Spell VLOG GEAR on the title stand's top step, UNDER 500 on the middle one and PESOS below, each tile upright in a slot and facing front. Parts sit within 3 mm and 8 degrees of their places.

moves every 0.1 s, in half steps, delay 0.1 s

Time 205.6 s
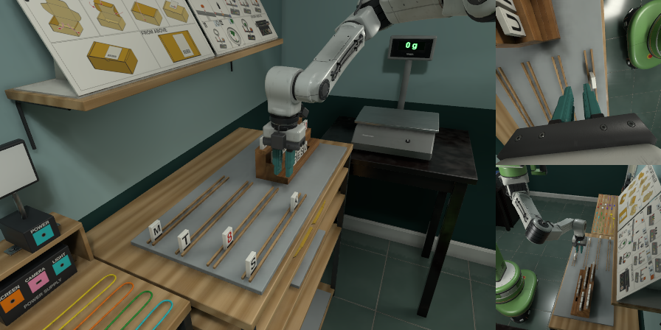C526 R518603437500600501588501453021e583509482

R462514392
R462514392e411540457
R461516395e411536450
R461516395
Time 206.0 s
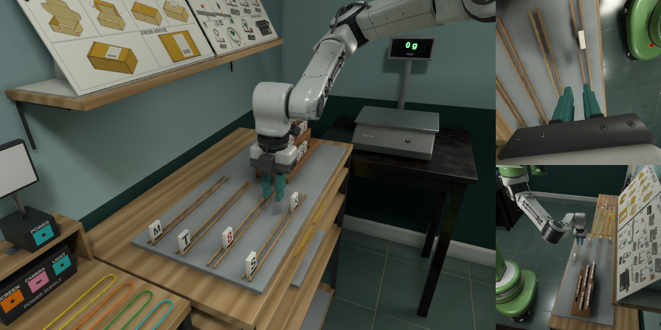C526 R510606414500600501588500453021e564519474

R462516394
R464514400
R467514408
R471512421e445520444
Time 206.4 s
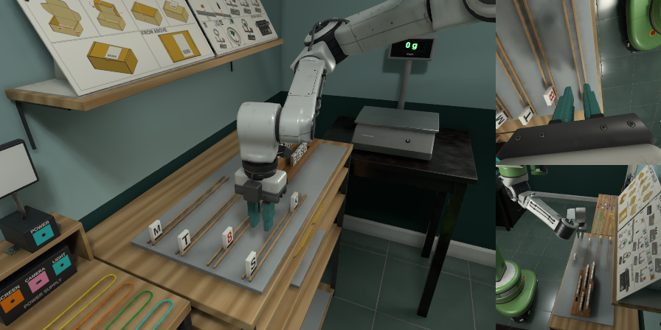C526 R502610393500600501588500453021e547527461

R478510436498500501500
R485506459
R493504477
R497500490
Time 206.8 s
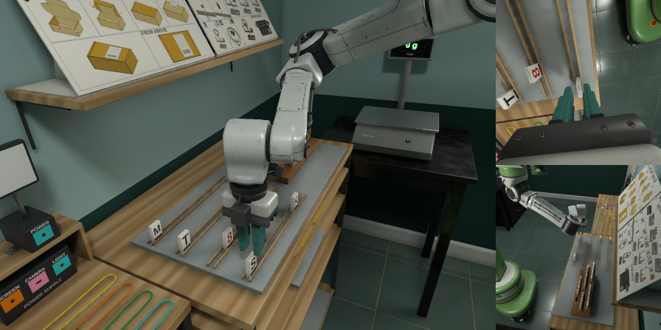C526 R497612379500600500588500453021e538531451

hold
hold
hold
hold
R500516500
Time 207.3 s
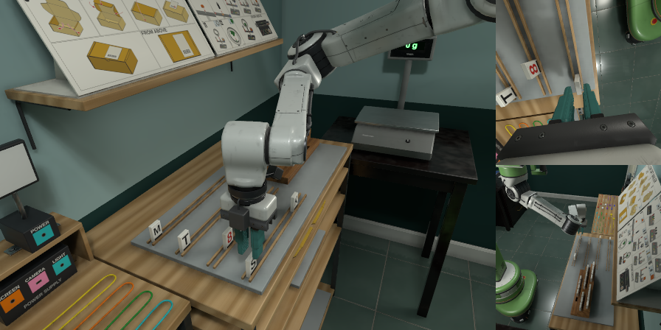C526 R497612378500600500588500453021e537531450

R498530501
R500532500
R500522500
R500510500
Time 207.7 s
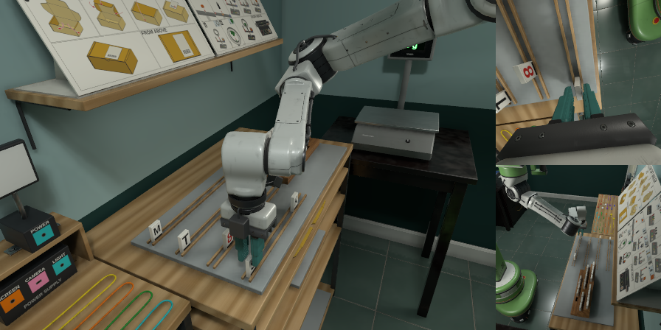C526 R497617378500600500588500453021e538534449

hold
hold
R500500500500500500479
hold
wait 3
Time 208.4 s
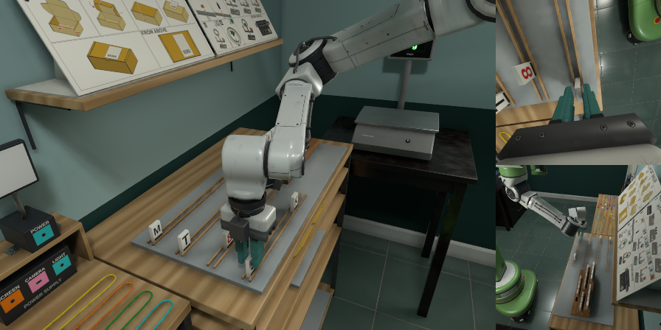C526 R496618378500600500588500453016e538535449

hold
hold
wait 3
R502480499
R503460503
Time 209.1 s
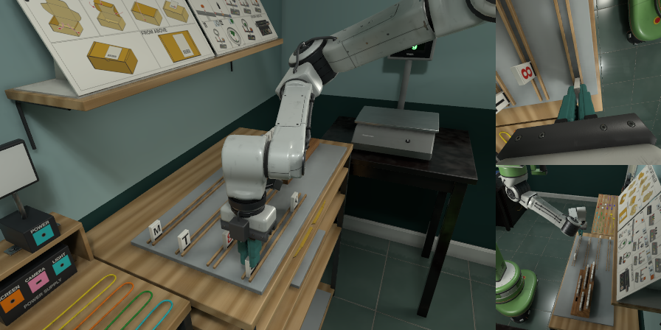C526 R496618378500600500588500453009e538535449

R509452522
R516456543e521462541
R525458566
R532460582
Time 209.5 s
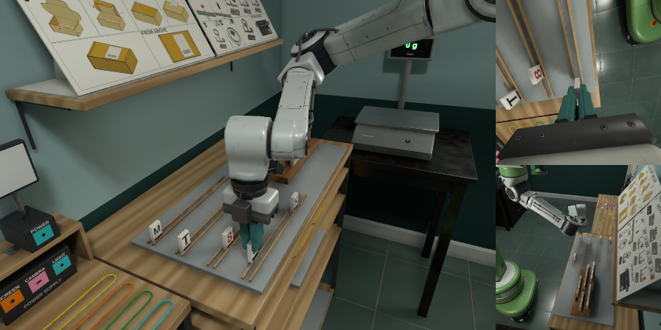C526 R498610382500600500588500453009e540530454

R538464593
R540468599
R541472602e581450563
R539474605
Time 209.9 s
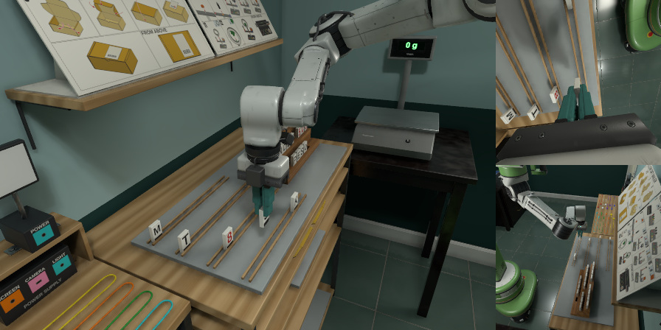C526 R506602401500600500588500453009e554521468

R540476607
R542480606
R541482604
R541484604
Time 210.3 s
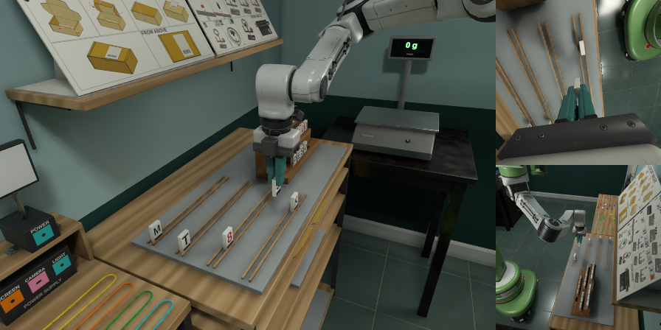C526 R514597423500600500588500453009e574512479

R542486606e588454520
R542488606e582454514
R542488606e580460508
R542490606e573464504
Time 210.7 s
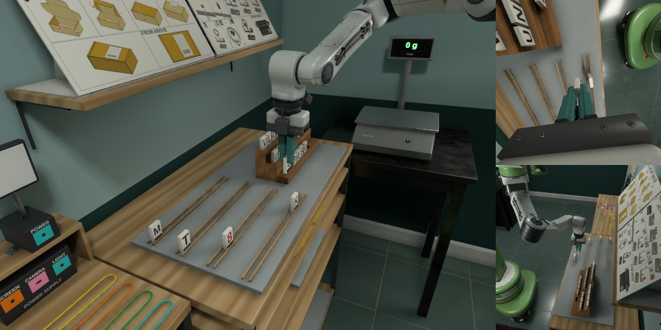C526 R523594445500600500588500453009e593502484

R542492606e568466502
R542496606e560470498
R540494607
R540500607
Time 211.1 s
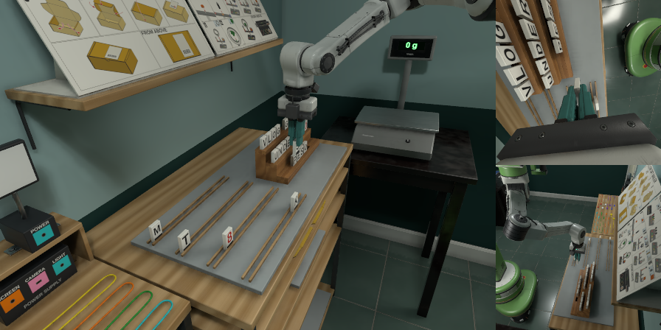C526 R532593468500600500588500453009e607495484

R540502607502500499500
R542506606
R540510607e520500496
R538516606e514508498
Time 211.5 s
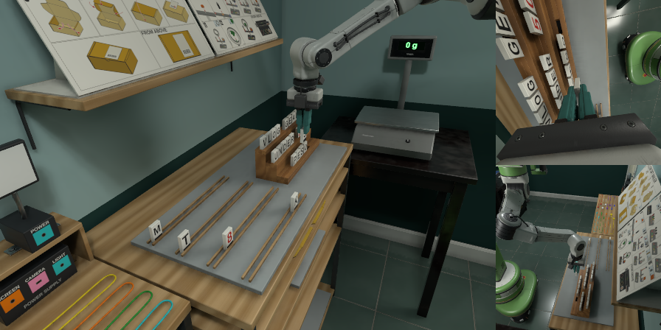C526 R541593490500600500588500453009e616493483

R535520598e508518499
R530526589e496522501
R523540572
R516544556
